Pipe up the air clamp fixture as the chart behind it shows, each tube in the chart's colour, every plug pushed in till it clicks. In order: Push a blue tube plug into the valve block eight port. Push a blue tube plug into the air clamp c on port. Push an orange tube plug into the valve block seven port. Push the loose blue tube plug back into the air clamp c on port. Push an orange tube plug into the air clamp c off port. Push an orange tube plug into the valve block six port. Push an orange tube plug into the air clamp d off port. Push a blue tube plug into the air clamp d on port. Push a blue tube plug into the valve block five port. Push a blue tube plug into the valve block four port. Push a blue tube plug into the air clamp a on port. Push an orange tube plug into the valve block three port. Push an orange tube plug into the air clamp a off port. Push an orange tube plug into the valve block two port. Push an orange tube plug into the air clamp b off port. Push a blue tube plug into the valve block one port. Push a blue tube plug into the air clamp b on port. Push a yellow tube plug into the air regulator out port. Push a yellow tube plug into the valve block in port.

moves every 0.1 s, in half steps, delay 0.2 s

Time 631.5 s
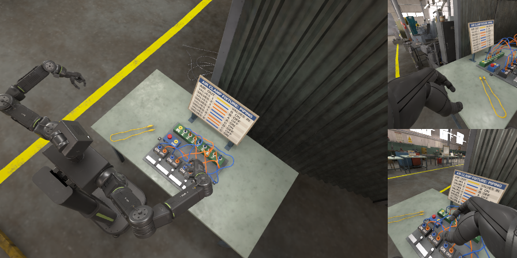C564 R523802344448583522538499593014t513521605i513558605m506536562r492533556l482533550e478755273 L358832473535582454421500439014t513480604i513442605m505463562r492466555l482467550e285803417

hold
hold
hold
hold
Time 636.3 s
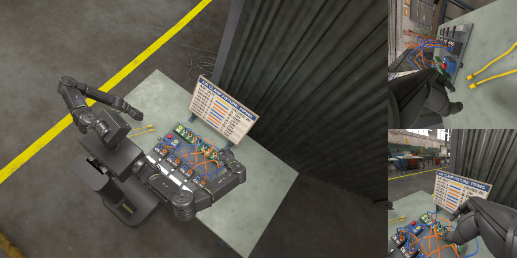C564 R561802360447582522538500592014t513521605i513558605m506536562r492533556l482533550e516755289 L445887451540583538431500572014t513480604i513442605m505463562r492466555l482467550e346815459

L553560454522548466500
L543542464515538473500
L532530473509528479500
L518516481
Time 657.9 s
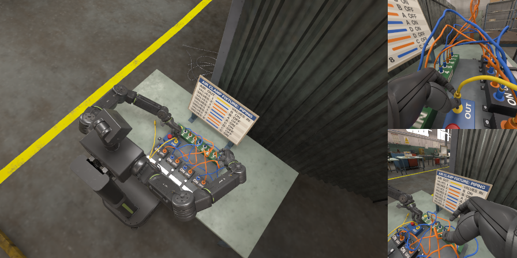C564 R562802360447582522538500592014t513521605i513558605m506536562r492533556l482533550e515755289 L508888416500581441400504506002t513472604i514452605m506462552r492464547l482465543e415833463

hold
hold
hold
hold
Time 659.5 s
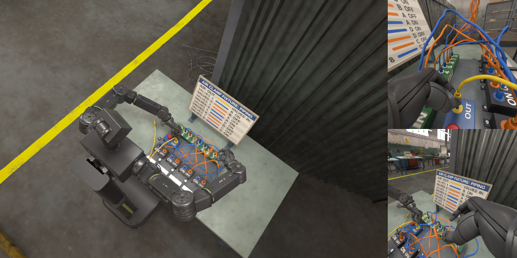C564 R562802360447582522538500592014t513521605i513558605m506536562r492533556l482533550e515755289 L508888416500581441400504506002t514472604i514452605m506462552r492464547l482465543e415833463

hold
hold
hold
hold
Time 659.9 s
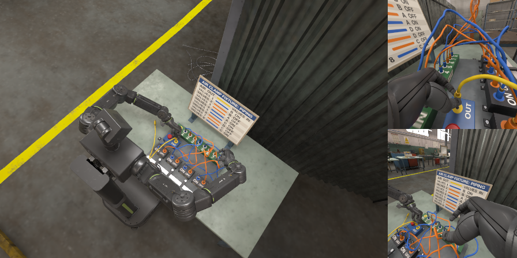C564 R561802360447582522538500592014t513521605i513558605m506536562r492533556l482533550e515755289 L508888416500581441400504506002t514472604i514452605m506462552r492464547l482465543e415833463

hold
hold
hold
hold
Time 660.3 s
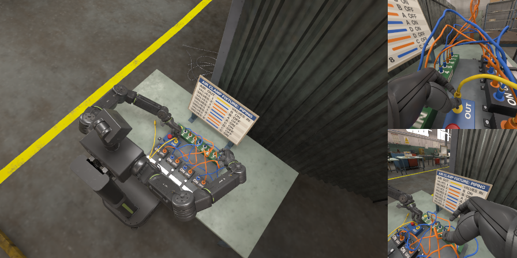C564 R561802360447582522538500592014t513521605i513558605m506536562r492533556l482533550e515755289 L508888416500581441400504506002t514472604i514452605m506462552r492464547l482465543e415833463

hold
hold
hold
hold
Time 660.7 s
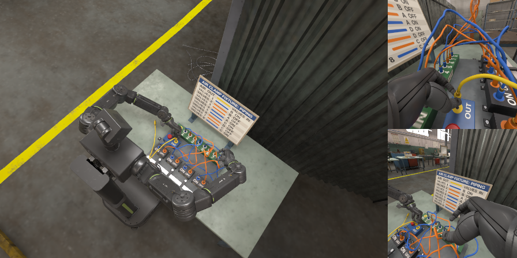C564 R561802360447582522538500592014t513521605i513558605m506536562r492533556l482533550e515755289 L508888416500581441400504506002t514472604i514452605m506462552r492464547l482465543e415833463

hold
hold
hold
hold
Lt503474488
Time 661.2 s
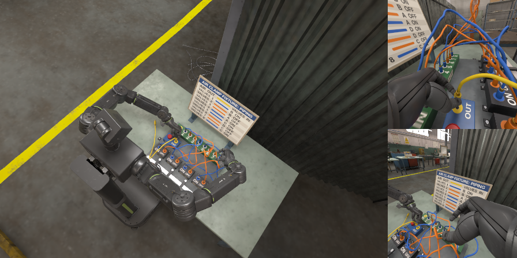C564 R562802360447582522538500592014t513521605i513558605m506536562r492533556l482533550e515755289 L508888416500581441400504506002t514472604i514452605m506462552r492464547l482465543e415833463

hold
hold
hold
hold
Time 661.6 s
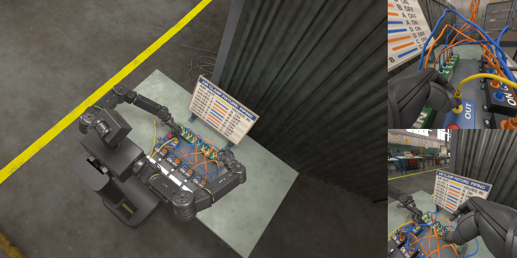C564 R562802360447582522538500592014t513521605i513558605m506536562r492533556l482533550e515755289 L508888416500581441400504506002t514472604i514452605m506462552r492464547l482465543e415833463

hold
hold
hold
hold
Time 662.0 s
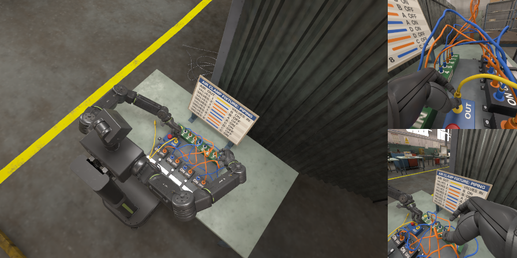C564 R562802360447582522538500592014t513521605i513558605m506536562r492533556l482533550e515755289 L508888416500581441400504506002t514472604i514452605m506462552r492464547l482465543e415833463

hold
hold
hold
hold
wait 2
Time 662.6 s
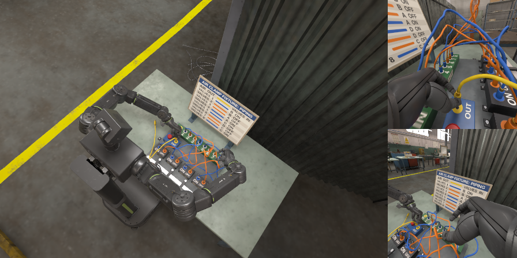C564 R562802360447582522538500592014t513521605i513558605m506536562r492533556l482533550e515755289 L508888416500581441400504506002t514472604i514452605m506462552r492464547l482465543e415833463

hold
hold
hold
hold
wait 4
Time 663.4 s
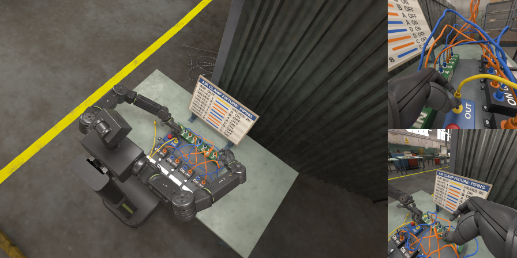C564 R562802360447582522538500592014t513521605i513558605m506536562r492533556l482533550e515755289 L508888416500581441400504506002t514472604i514452605m506462552r492464547l482465543e415833463

hold
hold
hold
hold
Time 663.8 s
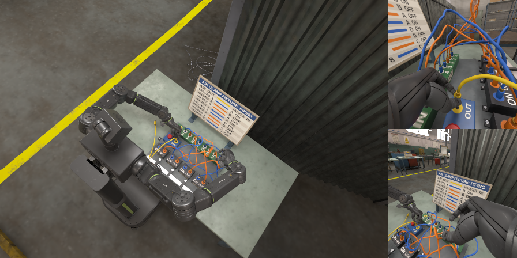C564 R562802360447582522538500592014t513521605i513558605m506536562r492533556l482533550e515755289 L508888416500581441400504506002t513472604i514452605m506462552r492464547l482465543e415833463

hold
hold
hold
hold
hold
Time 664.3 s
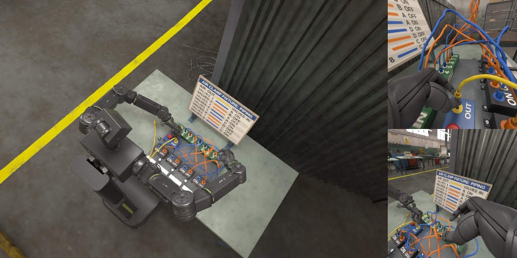C564 R562802360447582522538500592014t513521605i513558605m506536562r492533556l482533550e515755289 L508888416500581441400504506002t513472604i514452605m506462552r492464547l482465543e415833463

hold
hold
hold
hold
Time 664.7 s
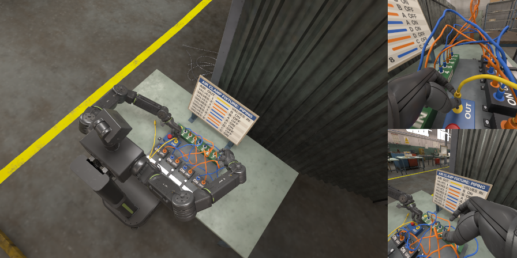C564 R562802360447582522538500592014t513521605i513558605m506536562r492533556l482533550e515755289 L508888416500581441400504506002t513472604i514452605m506462552r492464547l482465543e415833463

hold
L497508497
L499518496
L499518496
L499512499
